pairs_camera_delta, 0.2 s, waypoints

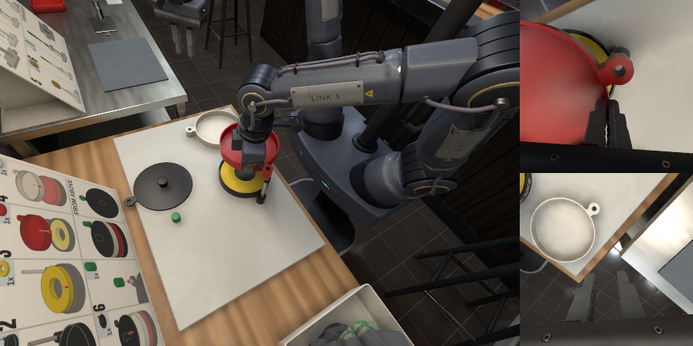R -197 -327 657, -13 57 81, -96 -27 3, 22. L -27 -15 610, -13 57 81, 3 82 -57, 2. Base. Camera 631, 13 -57 -81

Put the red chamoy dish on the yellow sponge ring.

R: position x=+0 y=+0 z=+0 | L: position x=+0 y=+14 z=-5 rotation rx=+0.4 ry=-0.8 rz=-0.6 grip=-2 | base forward=+0 left=+0 turn_left=+0.0
